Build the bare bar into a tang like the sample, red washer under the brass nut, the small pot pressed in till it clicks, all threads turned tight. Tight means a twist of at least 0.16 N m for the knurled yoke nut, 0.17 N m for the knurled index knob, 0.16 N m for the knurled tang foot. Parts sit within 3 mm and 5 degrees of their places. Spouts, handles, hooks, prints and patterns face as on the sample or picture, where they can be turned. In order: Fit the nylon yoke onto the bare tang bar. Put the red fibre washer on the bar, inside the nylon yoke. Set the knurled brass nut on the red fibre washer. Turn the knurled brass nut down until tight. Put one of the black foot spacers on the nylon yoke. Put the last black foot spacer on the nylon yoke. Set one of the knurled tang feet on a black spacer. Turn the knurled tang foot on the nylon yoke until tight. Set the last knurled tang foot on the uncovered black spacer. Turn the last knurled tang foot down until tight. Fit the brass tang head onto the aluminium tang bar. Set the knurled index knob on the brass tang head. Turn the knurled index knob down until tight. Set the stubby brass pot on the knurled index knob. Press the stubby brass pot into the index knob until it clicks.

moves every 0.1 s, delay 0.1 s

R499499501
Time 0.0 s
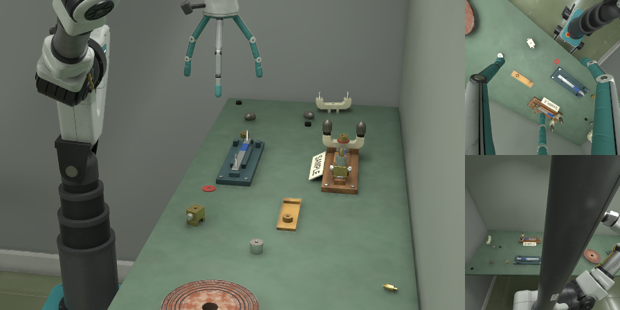C524 R493619632500600500505500600175t500404700i583548700m417548700e435555565

R498496501e493492502
R498489502e481473511
R497480502500500499500e471453521
R497471502e466442527
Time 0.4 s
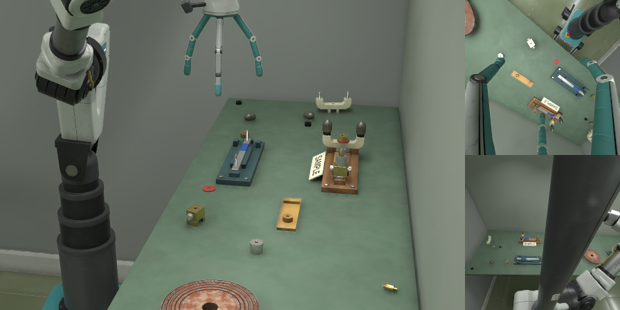C524 R493618632499600500505500600175t500404700i583548700m417548700e433552566

R497464502e466439530
R499464501e472444528
R500468501e479451523
R500471500e486458518
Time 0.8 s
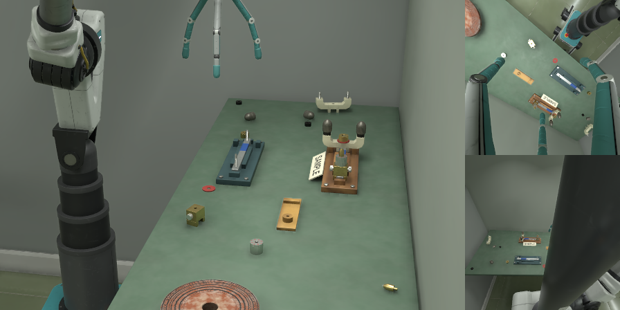C524 R492607632500600500505500600175t500404700i583548700m417548700e423533576

R500472500e491464511
R500472500e496469505
R500475501e500472501
R501481501e503477498
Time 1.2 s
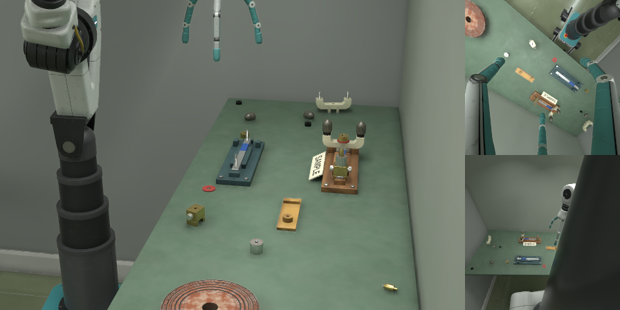C524 R492598632500600500505500600175t500404700i583548700m417548700e419520581

hold
hold
hold
R499498501500500500500
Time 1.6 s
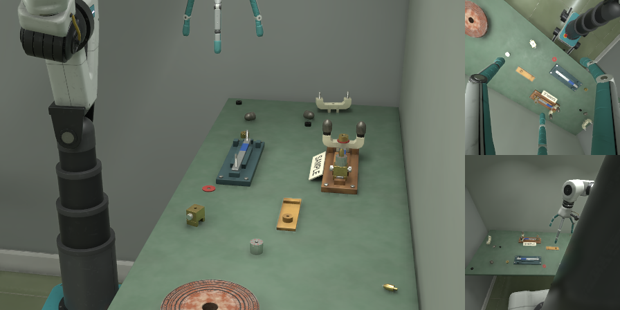C524 R493595632500600500505500600175t500404700i583548700m417548700e419513581

hold
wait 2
B501504500
B502513500
B505525500
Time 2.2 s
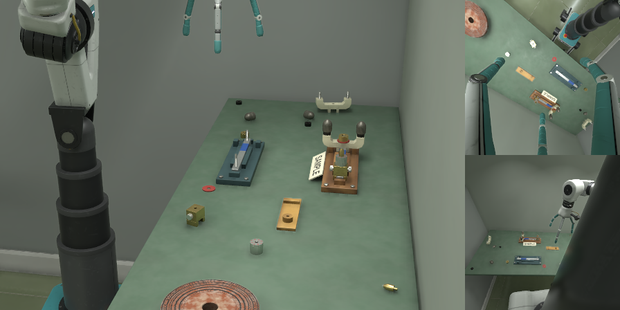C524 R493595632500600501505499600175t500404700i583548700m417548700e420513581

B507537499
R500498510 B509547499
B510555499
R499498506499500500500 B512560499
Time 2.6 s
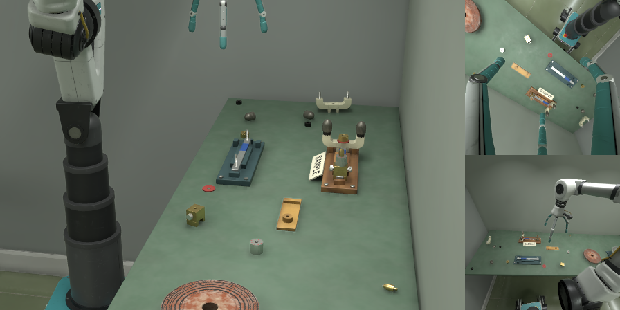C524 R496595645500600501505499600175t500404700i583548700m417548700e423512597

B513564499
R499499499 B513566500
B513565500
B513562499
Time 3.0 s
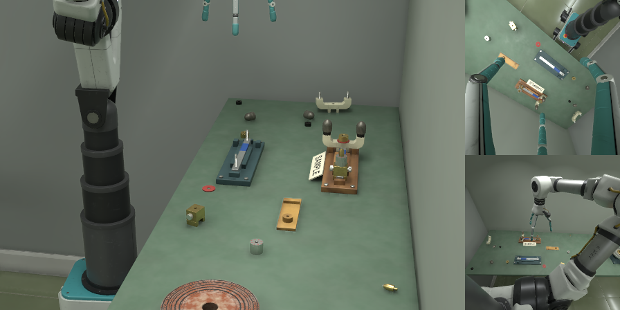C524 R503595673500600500505500600175t500404700i583548700m417548700e430513623

B512558499
B510552499
B508543500
B506532500
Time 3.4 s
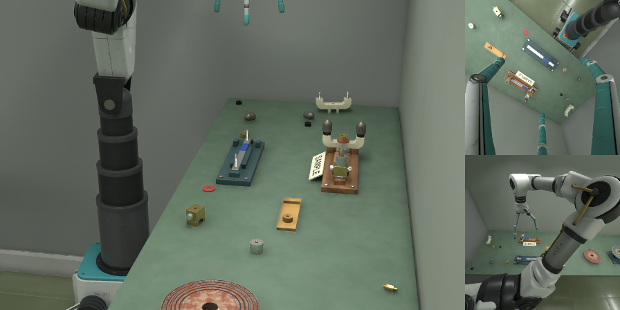C524 R509595697500600500505500600175t500404700i583548700m417548700e435513646

B504521500
hold
hold
hold
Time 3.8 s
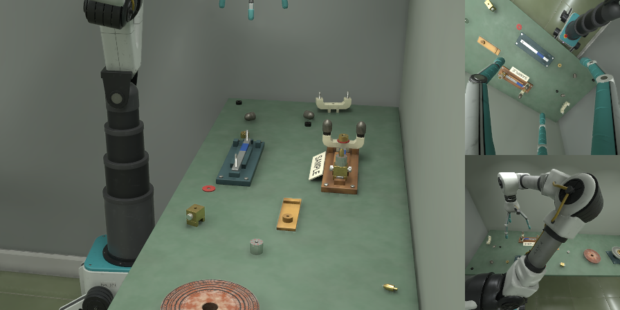C524 R511595707500600500505500600175t500404700i583548700m417548700e437514655

hold
hold
hold
hold
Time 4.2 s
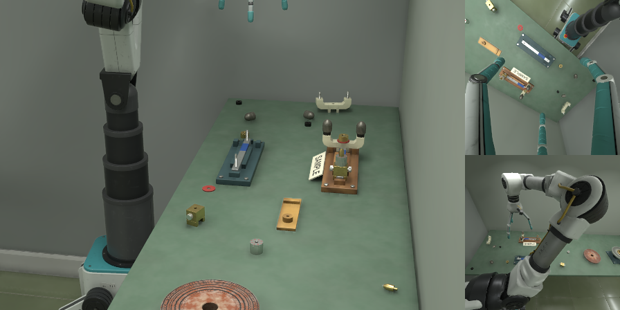C524 R511595704500600501505499600175t500404700i583548700m417548700e437513655

hold
hold
hold
hold
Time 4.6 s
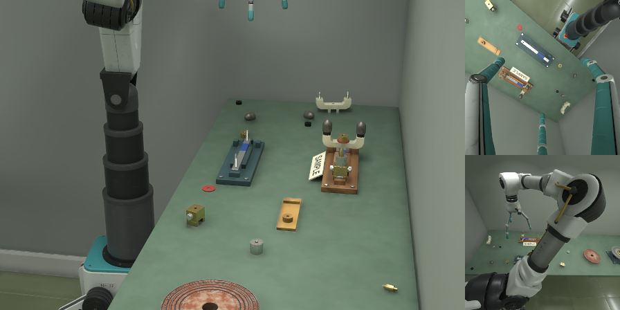C524 R511595706500600500505500600175t500404700i583548700m417548700e437513656

hold
R499498500
R498497497
R498496493501499499500
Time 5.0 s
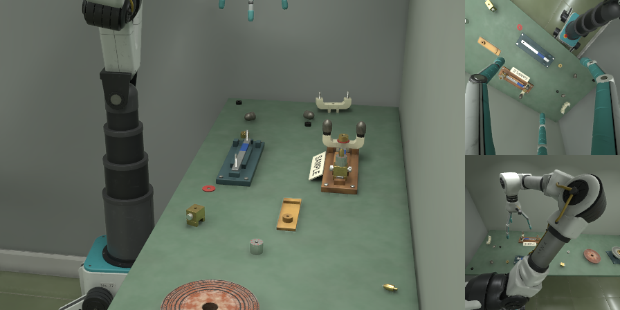C524 R511595706500600500505500600175t500404700i583548700m417548700e437513655

R497494487501498498500e488504489
R496493482502498498500e484505487
R495491478502497497500e480506485
R493491474502497497500e477509482
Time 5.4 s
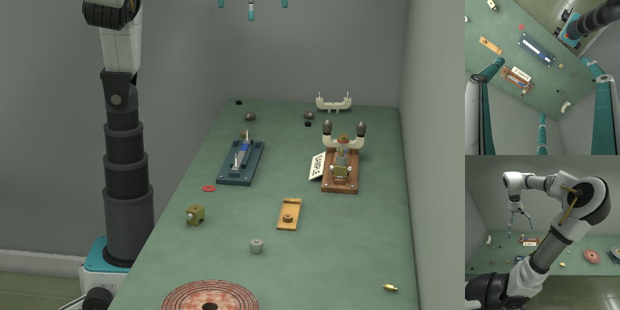C524 R511594702501600501504499600175t500404700i583548700m417548700e434514653

R492491470503495496500e474512479
R490491467503495496500e471514476
R488492464504493496500e469517474
R487494462505492496500e467521473
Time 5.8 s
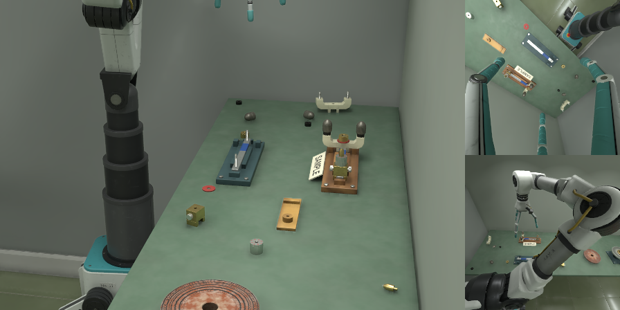C524 R509591693505600505499495600175t500404700i583548700m417548700e426517647

R485496460505491495500e466525471
R484499460506490495500e465530469
R482501461507488494500e465534468
R481506463507486494500e466539468
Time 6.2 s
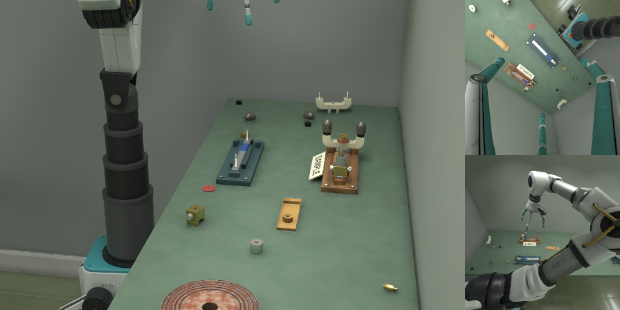C524 R505590679510599513488488599175t500404700i583548700m417548700e413527635

R481510465508484493500e468544468
R482515469508482493500e471549468
R483518474509480492500e476553468
R485523480509478492500e481557469
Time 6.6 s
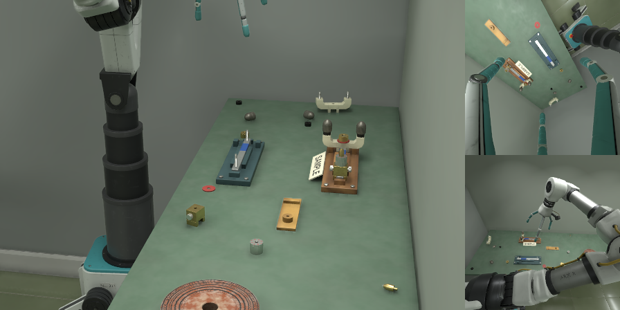C524 R499593668514596525470480593175t500404700i583548700m417548700e403541625

R487526486509475491500e487561470
R491529493509472490500e494563472
R494531501509469488500e501565474
R498532510509467487500e509564477
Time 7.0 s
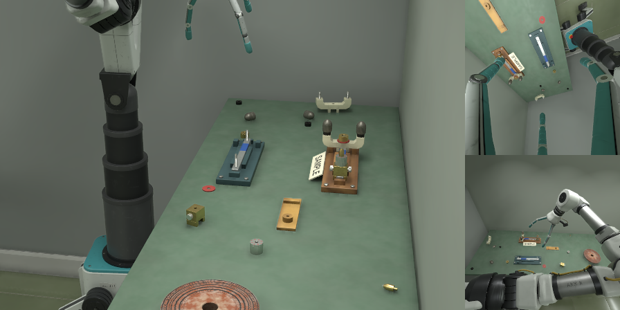C524 R496600663515592537447476581175t500404700i583548700m417548700e400555618

R501533518508465486500e517564480
R505531525508462485500e526562483
R508529529506458483500e534556487
R511526530504453480500e541549490
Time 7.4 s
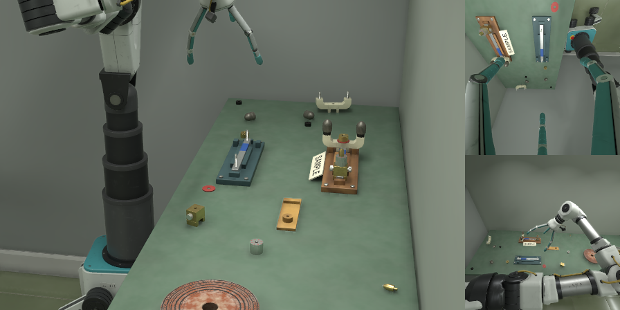C524 R495610668511585552418479553175t500404700i583548700m417548700e405576611

R512523528501450477500
R514519525499448475500
R517516524498447474500
R525513530500448475500e559523505
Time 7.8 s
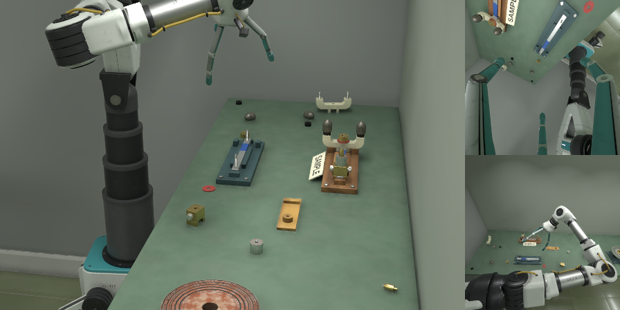C524 R499618677501581558400500502175t500404700i583548700m417548700e419591609

R536509540502453478500e566512510
R544504552505460482500e571502515
R548500562505467486500e576497521
R547498567504473490500e576491527
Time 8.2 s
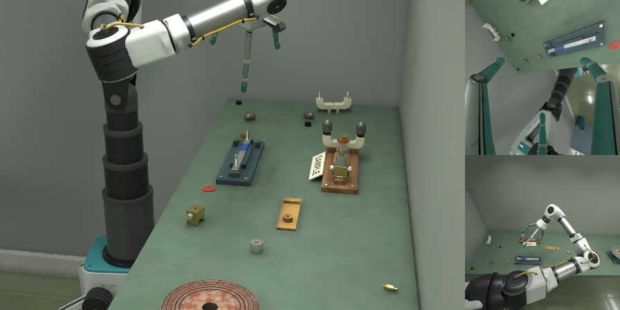C524 R508622688491581558416524452175t500404700i583548700m417548700e440597612

R543496569503476492500e574486532
R539495569501478492500e568479535
R535495568498479492500e565474540
R531495567496480492500
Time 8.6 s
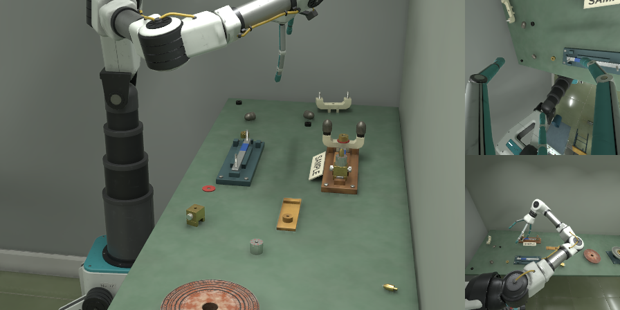C524 R522622709481580557436534431175t500404700i583548700m417548700e465593622

R527495564494481491500
R525496561493482491500
R522496557492483491500
R520496553491484491500e530444546
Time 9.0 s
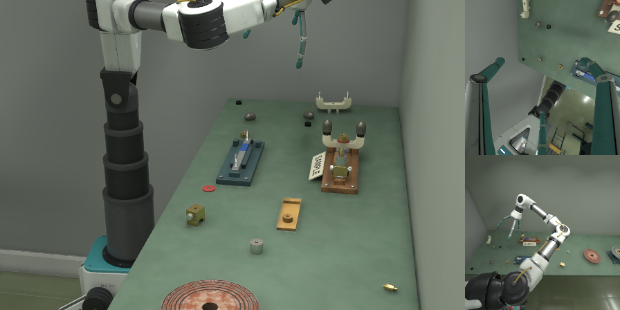C524 R531621729477585548456535417175t500404700i583548700m417548700e485587638

R518496548490485490500e522434546
R518495542488487489500e516433546
R517495537488488489500e514447547
R517496533488489490500e512457547
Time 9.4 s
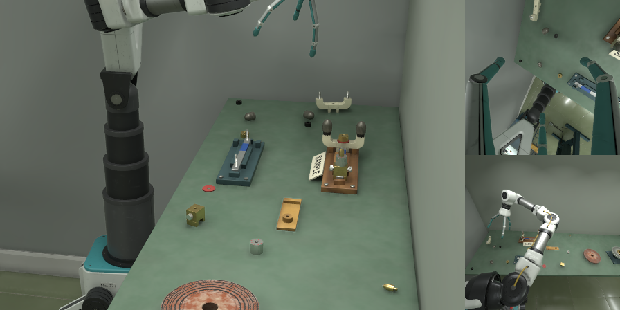C524 R538620745479592532477527407175t500404700i583548700m417548700e496566658

R516496528489490490500e508462543
R515495525489491490500e505466541
R513494521489492490500e503469539
R513494518489493491500e501472537
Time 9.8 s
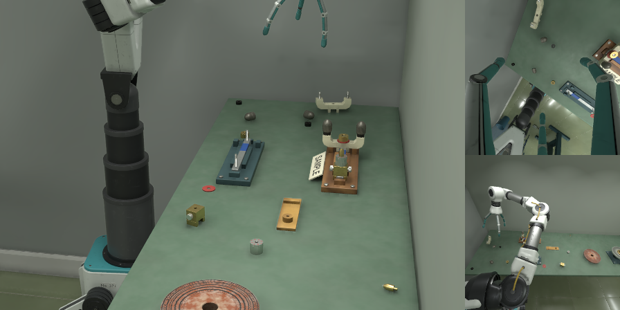C524 R543620753485597520489519402175t500404700i583548700m417548700e498556669

R512494516490494492500e499475534
R511494513491495492500e498478530
R509494511493495493500e497480526
R508494509494496494500
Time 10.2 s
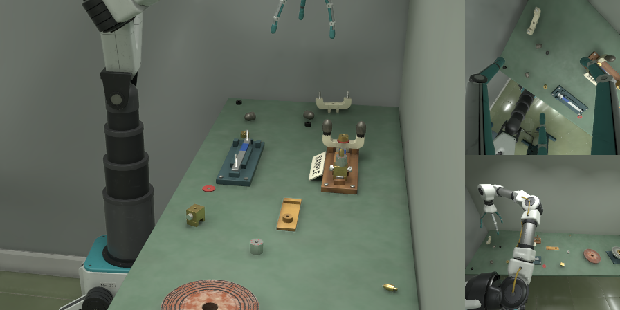C524 R548619757493599508497508400175t500404700i583548700m417548700e498548681

R506494507495497495500
R505495506495498496500
R504496504e499495510
R501497503498499498500e499496507
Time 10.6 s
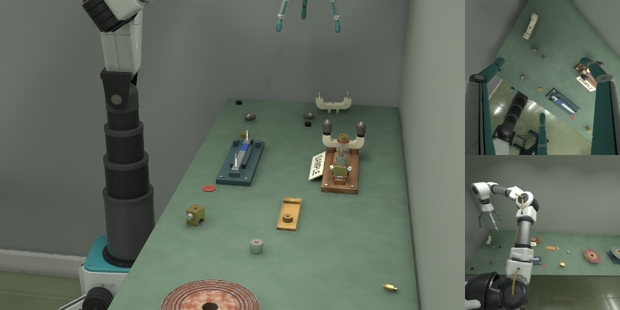C524 R551617759498600502501502400175t500404700i583548700m417548700e497543687

R500498502
hold
hold
hold
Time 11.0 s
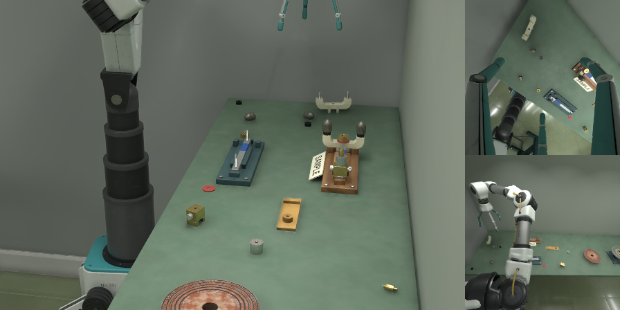C524 R552617759500600500502500400175t500404700i583548700m417548700e496542689

hold
R498499502
R498498503
hold
R498498503
hold
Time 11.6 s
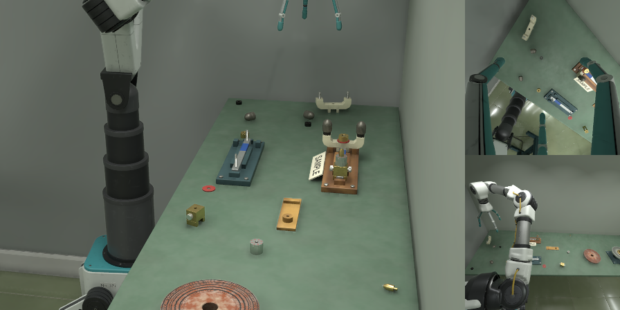C524 R552616759500600500502500400175t500404700i583548700m417548700e496542689

hold
R500503503t500503500i497499500m503499500
R503508506t500509500i492496500m508496500
R507517511t500512500i490494500m510494500
R511525516t500511500i491494500m509494500
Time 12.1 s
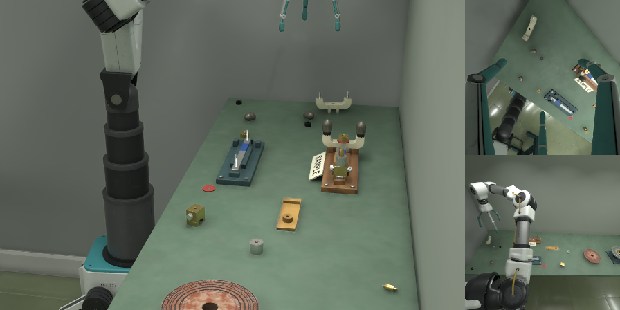C524 R552618760500600500502500400165t500411700i577545700m423545700e497542689

R514531520501500500500t500511500i491494500m509494500
R516535522t500511500i491495500m509495500
R517536523t500511500i490495500m510495500
R517537523501500499500t500511500i490495500m510495500
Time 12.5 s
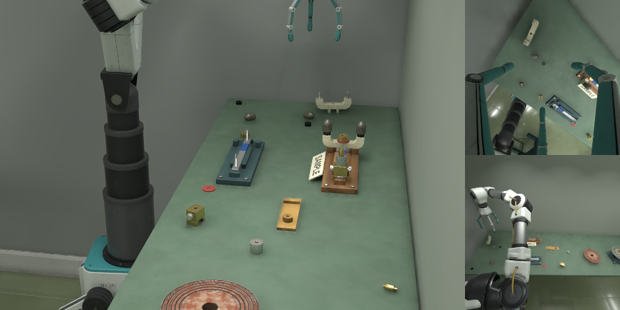C524 R558629767499600501502501400133t500428700i563537700m437537700e502550697

R516537523t500511500i490494500m510494500
R516537523502500499500t500511500i491494500m509494500e512525522
R516537523t500511500i490494500m510494500
R517537523502500499500t500511500i490494500m510494500
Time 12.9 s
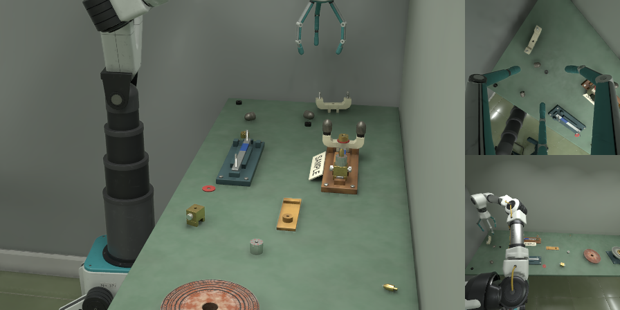C524 R563640773500600502502502400107t500441700i552530700m448530700e505556702

R517536523t500511500i490494500m510494500
R517536522t500512500i490494500m510494500
R517536522501499499500t500512500i490494500m510494500
R517536522t500512500i489494500m511494500
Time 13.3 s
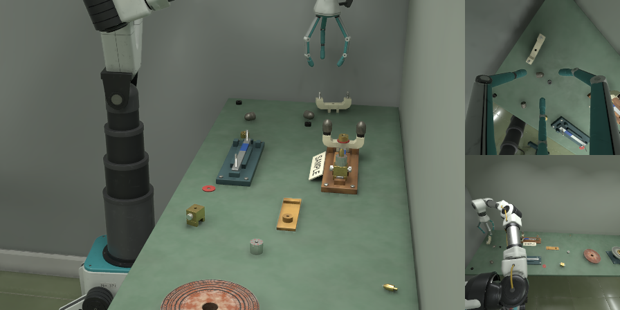C524 R568652780500600504502504400077t500456700i539523700m461523700e508565711

R516536523502500499500t500505500i489494500m511494500
R516536523t500506500i495497500m505497500
R516536523t500502499
R516535522501500499500t500510498i491495497m509495497
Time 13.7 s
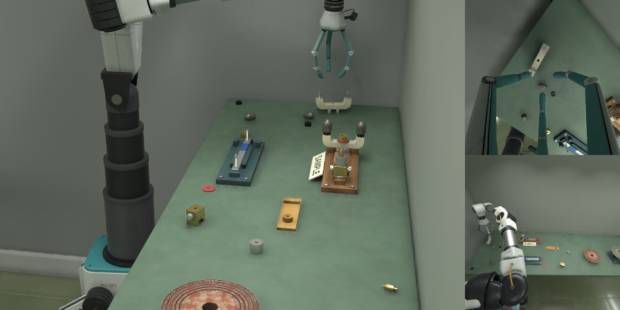C524 R574664788500600505503505400054t500466700i529517700m471517700e510576720

R513533518t500502500i498499500m502499500
R509530514t500506499i492495498m508495498
R505523508501500499500t500497501i504502501m496502501
R501516504i503502501m497502501
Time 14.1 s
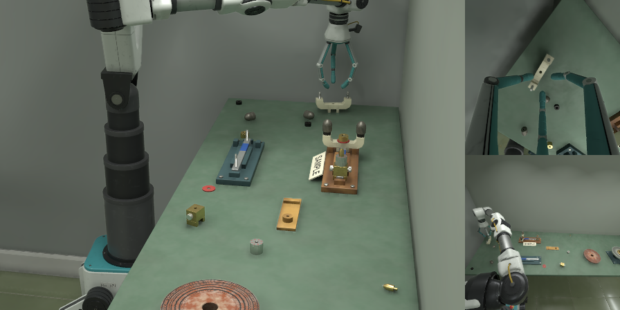C524 R579675793500600506503506400040t500472699i523513698m478513698e509589731

hold
hold
R499500501
hold
